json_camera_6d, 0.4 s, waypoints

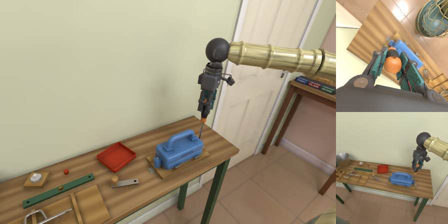R 159 -25 828, -8 84 53, -48 43 -76, 33. Base. Camera 1514, 7 -84 -53
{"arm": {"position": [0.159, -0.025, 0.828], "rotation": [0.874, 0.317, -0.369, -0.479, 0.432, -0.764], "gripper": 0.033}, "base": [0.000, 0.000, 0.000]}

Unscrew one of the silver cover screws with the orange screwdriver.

{"arm": {"position": [0.161, -0.030, 0.826], "rotation": [0.730, 0.416, -0.543, -0.679, 0.343, -0.649], "gripper": 0.000}, "base": [0.000, 0.000, -0.001]}
